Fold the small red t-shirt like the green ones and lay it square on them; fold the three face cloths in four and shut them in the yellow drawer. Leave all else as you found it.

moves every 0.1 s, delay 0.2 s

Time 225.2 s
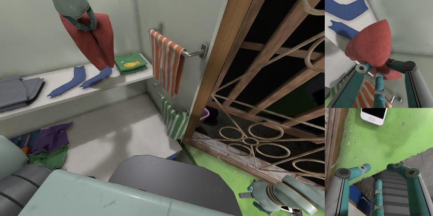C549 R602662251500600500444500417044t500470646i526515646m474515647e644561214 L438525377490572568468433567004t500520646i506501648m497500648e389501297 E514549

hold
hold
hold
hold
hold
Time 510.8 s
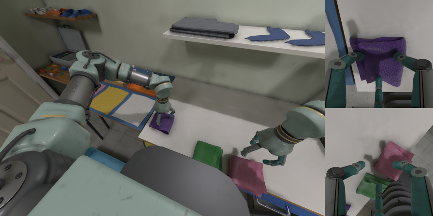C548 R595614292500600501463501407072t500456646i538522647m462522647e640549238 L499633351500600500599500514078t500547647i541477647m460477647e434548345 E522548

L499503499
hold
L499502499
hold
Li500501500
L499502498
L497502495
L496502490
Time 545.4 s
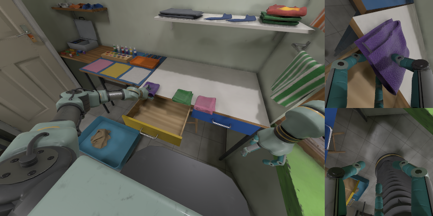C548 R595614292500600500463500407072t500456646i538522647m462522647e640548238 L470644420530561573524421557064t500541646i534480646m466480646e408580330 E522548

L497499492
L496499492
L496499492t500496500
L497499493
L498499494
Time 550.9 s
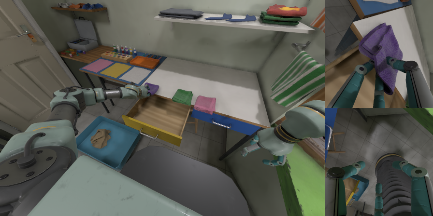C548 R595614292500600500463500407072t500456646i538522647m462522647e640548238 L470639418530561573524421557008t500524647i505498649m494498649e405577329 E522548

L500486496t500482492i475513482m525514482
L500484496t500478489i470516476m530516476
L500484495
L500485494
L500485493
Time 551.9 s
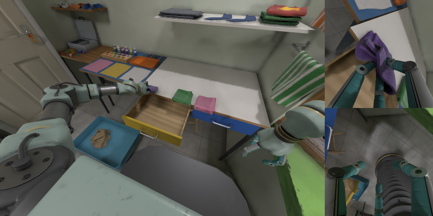C548 R595614292500600500463500407072t500456646i538522647m462522647e640548238 L470629414530562573524421557005t500521647i505500649m495499648e400571328 E522548

L500493496
hold
hold
hold
hold
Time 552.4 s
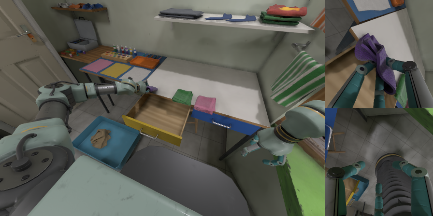C548 R595614292500600500463500407072t500456646i538522647m462522647e640548238 L470625412530562573524421557005t500521647i505500649m495499648e398570327 E522548

hold
L500497495
L499495491
L499494486
L498493483
L498494481
L498496481499500500500
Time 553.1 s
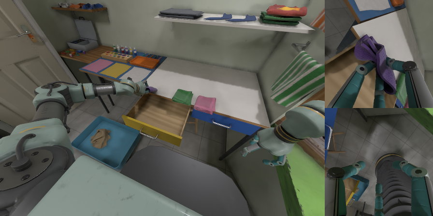C548 R595614292500600500463500407072t500456646i538522647m462522647e640548238 L469624409530561573524421557005t500521647i505500649m495499648e397569326 E522548

L498499481498500501500
L499501480497500501500
L498503480496500501500
L498504481497500501500
L499506483497500501500
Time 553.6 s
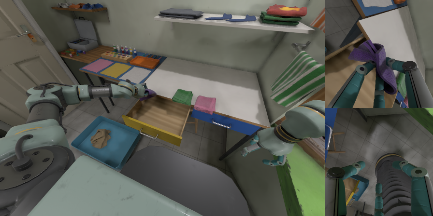C548 R596614292500600500463500407072t500456646i538522647m462522647e640548238 L468624401529564571524423559005t500521647i505500649m495499648e393568324 E522548

L499508486498500501500
L500512490
L500515493
L501515495
L501513496
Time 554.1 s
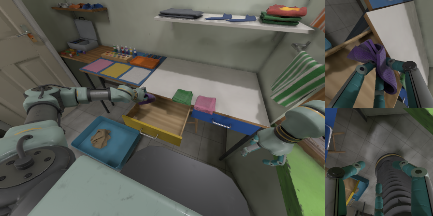C548 R596614292500600500463500407072t500456646i538522647m462522647e640548238 L468628395528567569525425562005t500521646i505499649m495499648e391569322 E522548

L501509497
L501506498
hold
L500500499
hold
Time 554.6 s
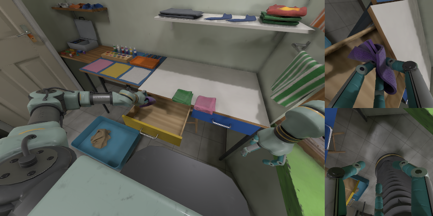C548 R595614292500600500463500407072t500456646i538522647m462522647e640548238 L468634393528567569525425562005t500521646i505499649m495499648e392572322 E522548

hold
hold
hold
hold
hold
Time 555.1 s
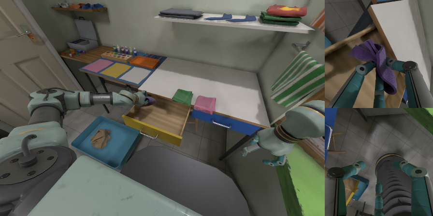C548 R595614292500600500463500407072t500456646i538522647m462522647e640548238 L468634393528567569525425562005t500521646i505499649m495499648e392572322 E522548

hold
hold
hold
hold
hold
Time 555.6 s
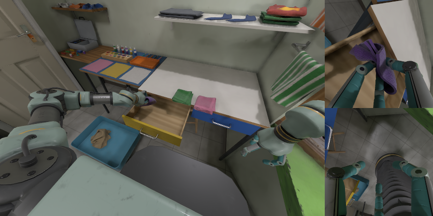C548 R596614292500600500463500407072t500456646i538522647m462522647e640548238 L468634393528567569525425562005t500521646i505499649m495499648e392572322 E522548

hold
hold
hold
hold
L500501501
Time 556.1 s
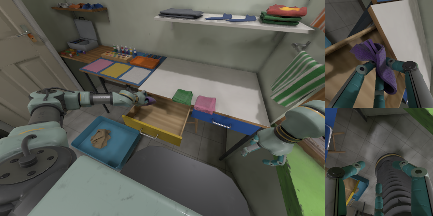C548 R596614292500600500463500407072t500456646i538522647m462522647e640548238 L468634393528567569525425562005t500521646i505499649m495499648e392572322 E522548

L501505502501500500500
L502509504502500499500
L502511506503500499500
L502512507503500499500
L502513507503500499500
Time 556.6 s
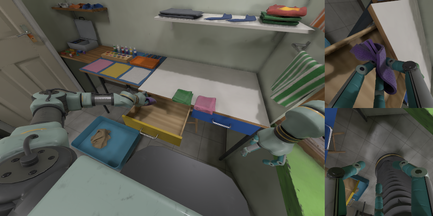C548 R596614292500600500463500407072t500456646i538522647m462522647e640548238 L469637395529566570525424561005t500521646i505499649m495499648e393573322 E522548

L502513507503500499500
L502512508503500499500
L503510509503500499500
L504508510
L503507511502500499500
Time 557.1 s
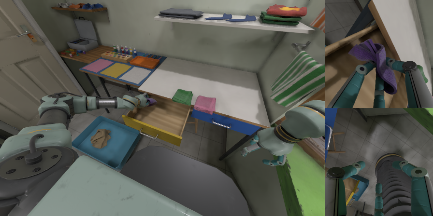C548 R595614292500600500463500407072t500456646i538522647m462522647e640548238 L470643399530562573524422557005t500521646i505500649m495499648e396578323 E522548

L504506513
L504506513502500499500
L504505513
L504506512
L503507510501500500500
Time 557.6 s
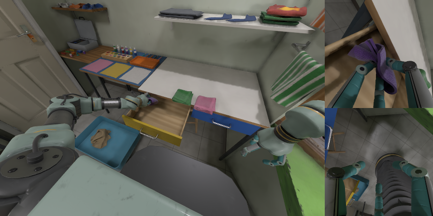C548 R595614292500600500463500407072t500456646i538522647m462522647e640548238 L472647405530560574523420555005t500521647i505500649m495499648e400582324 E522548

L503510507
L502512503500500500500
L500513499499500500500
L500512495498500501500
L498511491497500502500
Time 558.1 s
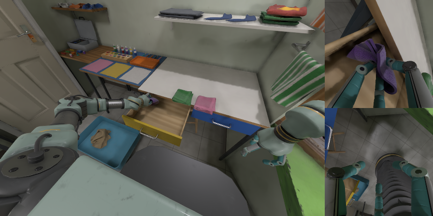C548 R595614292500600500463500407072t500456646i538522647m462522647e640548238 L473652409530559574523420555005t500521647i505500649m495499648e404585326 E522548

L497509489496500502500
L497508487495500502500
L496507487495500502500
L496507486494500502500
L496506486494500502500
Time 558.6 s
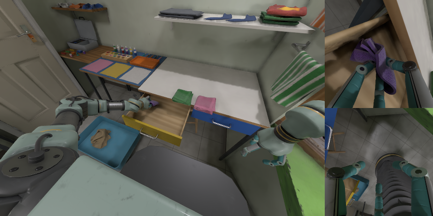C548 R595614292500600500463500407072t500456646i538522647m462522647e640548238 L472657405529565571525424560005t500521646i505500649m495499648e405586326 E522548

L497505485493500503500
L497505486493500503500
L496504487494500503500
L496504488494500502500
L497502491496500502500
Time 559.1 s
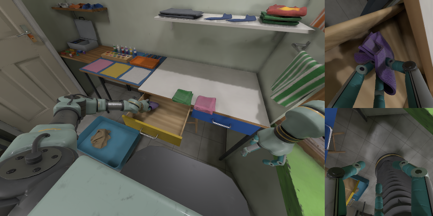C548 R595614292500600500463500407072t500456646i538522647m462522647e640548238 L470661398526573564528431567005t500521646i505499649m495499649e404583326 E522548

L498500494497500502500
L499500496
L500499498499500500500t500481491
hold
hold
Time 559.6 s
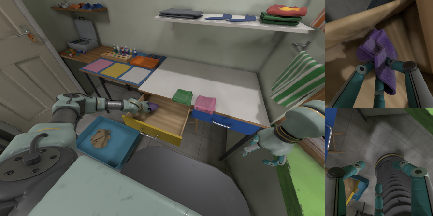C548 R595614292500600500463500407072t500456646i538522647m462522647e640548238 L469662395524576560529436571004t500521646i505499649m495499649e403582327 E522548

L500498499
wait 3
L500500498
L499502497499500501500
L499504496497500501500
L499505495496500502500
L500506495496500501500
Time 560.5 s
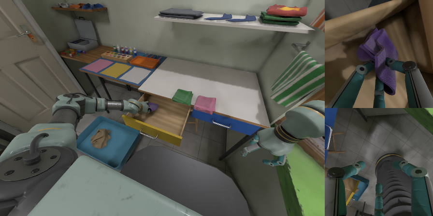C548 R595614292500600500463500407072t500456646i538522647m462522647e640548238 L469663395524577559530436571004t500521646i505499649m495499649e404582327 E522548

L500505496497500501500
L500504497498500501500
L500502497
L500501498499500501500e504498503
Le503496503
